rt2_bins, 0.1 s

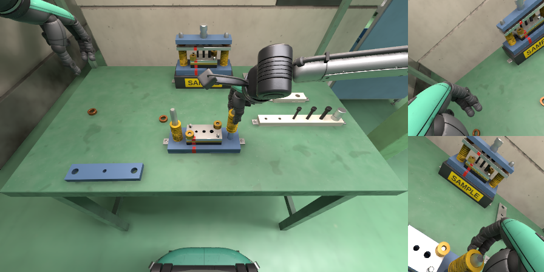R 481 -86 129, 2 3 -100, 100 0 2, 26, tips 15 24 124, 24 65 126, 6 65 125, -10 43 56, -22 42 51. L 521 287 261, 0 0 -100, -100 0 0, 45, tips 15 -16 124, 24 -77 125, 6 -77 126, -10 -40 66, -21 -40 59. Base. Head 0 44. Camera 136 0 465, 62 0 -78, 0 -100 0

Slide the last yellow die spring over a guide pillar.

0 128 128 120 128 128 128 227 128 128 128 128 128 128 128 128 128 128 128 128 128 128 128 128 128 128 128 128 128 135 128 128 128 128 128 128 128 128 128 128 128 128 128 128 128 128 128 128 128 128
